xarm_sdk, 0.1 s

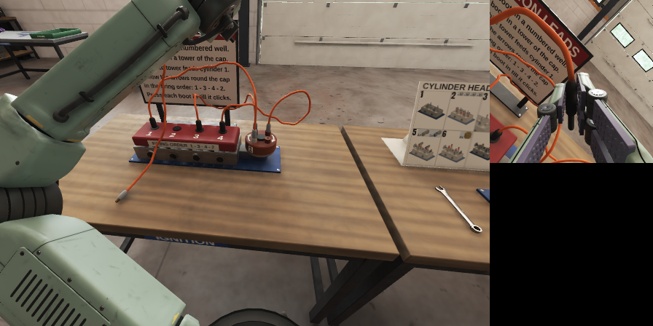R 790 131 445, 96 16 -23, 27 -70 66, 12. Base. Camera 240 9 498, 76 8 -65, 11 -99 0
arm.set_servo_cartesian([790.1, 131.4, 444.8, 109.2, -45.7, 85.4])
arm.set_gripper_position(81)
base.move(0.0, 0.0, 0.0)

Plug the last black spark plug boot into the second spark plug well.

arm.set_servo_cartesian([793.2, 185.1, 433.9, 106.6, -54.1, 88.9])
arm.set_gripper_position(0)
base.move(0.1, -0.1, 0.0)
